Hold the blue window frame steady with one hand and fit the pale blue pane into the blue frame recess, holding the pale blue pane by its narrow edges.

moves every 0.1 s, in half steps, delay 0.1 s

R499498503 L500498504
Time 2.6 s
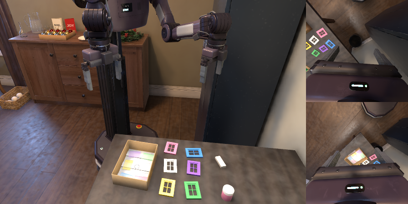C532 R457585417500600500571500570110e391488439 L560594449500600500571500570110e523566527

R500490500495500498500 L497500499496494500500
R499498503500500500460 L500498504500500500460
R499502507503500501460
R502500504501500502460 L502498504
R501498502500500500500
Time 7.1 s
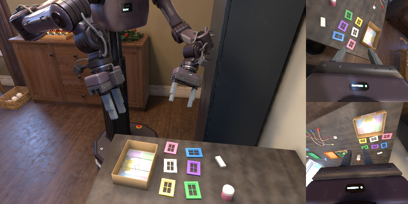C532 R477589370526594476535513593034e401536431 L529607416480569431405470498070e539570540

R502518495508498508500e542494487 L559476443451498451500
R501508497504500505500 L548480454461494464500
L535486470476494478500
R500498504500500500500 L522490484486494488500
hold
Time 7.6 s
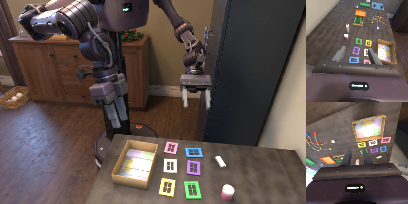C532 R477592369522596481534510593034e406535429 L541603405499549413400500500070e541570543

hold
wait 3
R500498504
R499496507 L500498504
hold
hold
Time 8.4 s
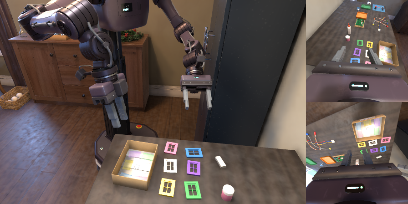C532 R477592369523596481534510593034e406535429 L541603405500549413400500500070e541570543

L500496504
hold
hold
R500504504e506506498 L500504504e497506493
R500516504e506516498 L500516504e497516493
R500528504e508530499 L499530503e499528492
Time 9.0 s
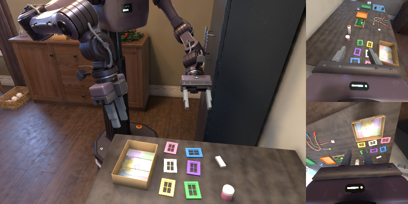C532 R477594370523596481534510593034e406536429 L541605405500549413400500500070e541572543

R501538502e508540499 L501538502e499536492
R499548503e506546500 L501548502e497540493
R500548504e506546500 L499550503e495540493
R500542504e506544500 L500544504e498538494
R500536504e508542499 L500536504e500536494
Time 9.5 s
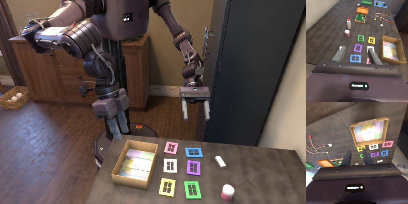C532 R477607370523596481534510593034e405548430 L541618405500549413400500500070e540584543

R500538504e508542499 L500536504e498536494
R499536503e508538499 L499534503e497536493
R499536503e508538499 L501536502e499536492
R499534503e508540499 L501536502e500536494
R500538504e508542499 L500538504e498538494
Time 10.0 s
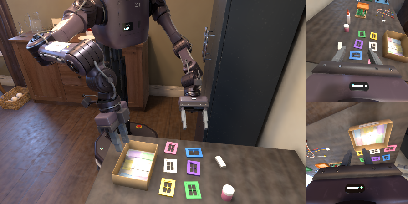C532 R477619370523596481534510593034e405559429 L541630405500549413400500500070e540595543

R500536504e508540499 L500536504e498538494
R502536504e508540499 L499536503e500536494
R499536503e508542499 L501536502e500536494
R499534503e508542499 L501536502e498538494
R500526504e507538497 L499526503e500538496
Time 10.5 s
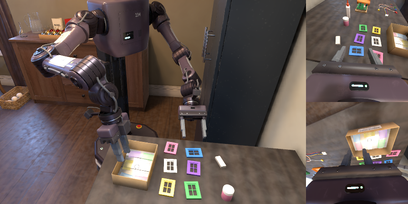C532 R477629370523596481534510593034e406571429 L541640405500549413400500500070e540606543

R500514504e507524497 L499512503e500522496
L502502504
hold
hold
hold
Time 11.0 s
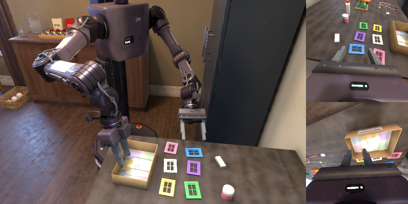C532 R477631370523596481534510593034e406573429 L541641405500549413400500500070e541609543

hold
R498522501498500501500e504500498 L498502501
R496544500e498502501 L498504501
R493550499498502501500e499508503 L499506498499500498500
R493548499 L498508496
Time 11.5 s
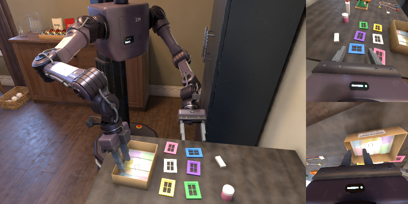C532 R476638369522596480535511593034e404574430 L541643404500549413400500500070e540609542

R496544500 L498510496498502501500
R497536499 L498512496
R497528499 L499512498
R498520501 L499512498
R499512503 L499510498
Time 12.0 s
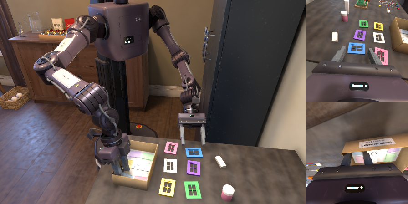C532 R475648368522596480535511593034e405577431 L540647402499549413400500501070e539608540

R499508503502500499500 L499510498
R502504504506500498500 L499510498
R505502507507500497500 L502508499
R509500505507500497500 L501504502
R510498504506500498500 L501502502
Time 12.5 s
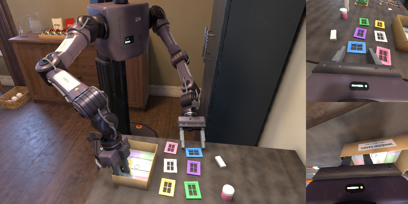C532 R476650368524596485535506594034e407578430 L540649401499548413400500501070e538608539

R512498504506500498500
R512496502506500498500
R508496503506500498500
R503498503504500498500
hold
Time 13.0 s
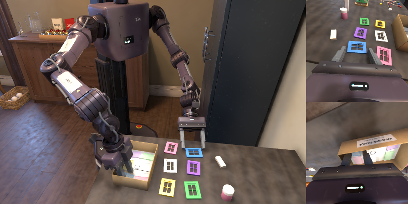C532 R479650368526596490535501594034e411578429 L541650401500549413400500501070e538608539

hold
R500496504500500500500
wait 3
R499496503500500500497 L499498503499500498497
hold
hold
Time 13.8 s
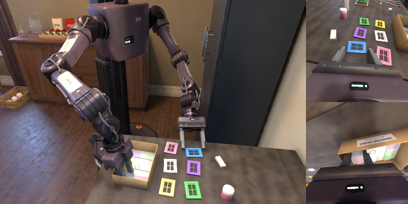C532 R479650368526596490535500594034e411577429 L540650401500548412400501501070e538608539

R502498504500500500497 L500500504500500500497
L502500504500500500497
R499498503500500500497
L502500504500498500497
hold
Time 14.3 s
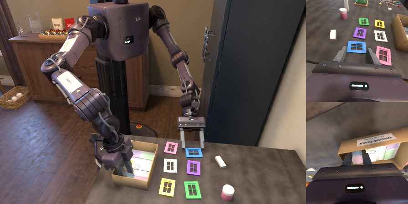C532 R479650368526596491535500594029e412577429 L540650401500548412400500501062e538608539

R500498504500500500497 L502500504500500500497
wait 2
L501500502500500500497
hold
R501498502
hold
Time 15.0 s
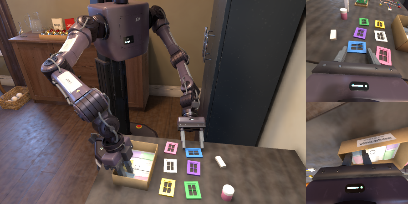C532 R479650368526596491535500594029e412577429 L540650401500548412400500501061e538608539

hold
R500488504
R498472505
R499448509
R507432512e499466492
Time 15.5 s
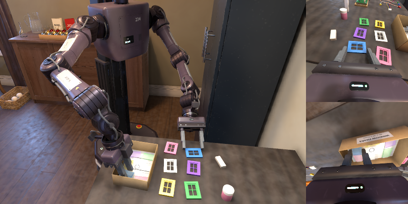C532 R479644369526596491535500594029e411575429 L540650401500548412400500501061e538608539

R536430519500494500500e519454488
R562442528500490500500e540454486
R583464537501486502500e557464491
R591482540501484502500e570468492
R595494545500484500500e574478495
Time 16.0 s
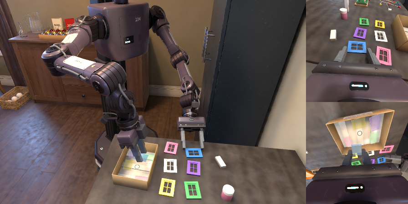C532 R496631376526596494525500597029e421564426 L540650401500548412400500501061e538608539

R593500546500486500500
R591502546500486500500
R591504546499484498500
R591512546497482499500
R589520547498482501500
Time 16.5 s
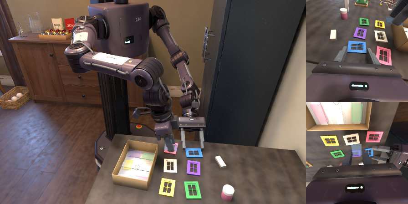C532 R522633388527596497510500599029e441564428 L540650401500548412400500501061e538608539

R583530543500484500500
R575540538499488498500
R556548531499492498500
R535544522
R519532514
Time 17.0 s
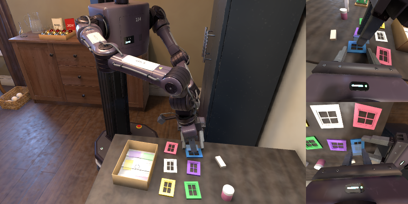C532 R541645397528596500500500600029e460567437 L540650401500548412400500501061e538608539

R508522510
hold
hold
hold
hold
hold
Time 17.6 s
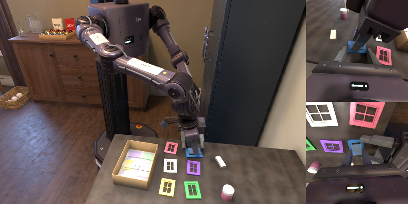C532 R542648398528596500500500600029e462568438 L540650401500548412400500501061e538608539

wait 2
R495502504500498500500
R495506504
R495508504500498500500
R498506505500498500500
R498504505
R495502504
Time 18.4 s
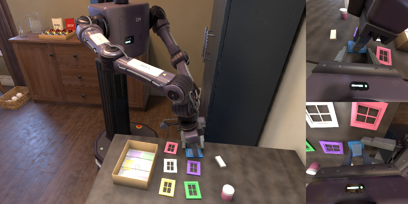C532 R542649397528596501498500600029e463569439 L540650401500548412400500501061e538608539

R495500504
hold
hold
R496500506
hold
R496502506
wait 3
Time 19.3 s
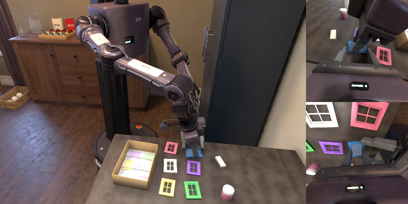C532 R542650397528596500498500600029e462569439 L540650401500548412400500501061e538608539

hold
R494502507
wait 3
R496502506500500500506
hold
hold
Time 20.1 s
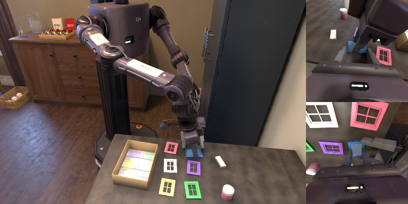C532 R542650397528596500498500600029e462569438 L540650401500548412400500501061e538608539

hold
hold
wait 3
R497498508 L500500504500500500506
R497492508
R496482506
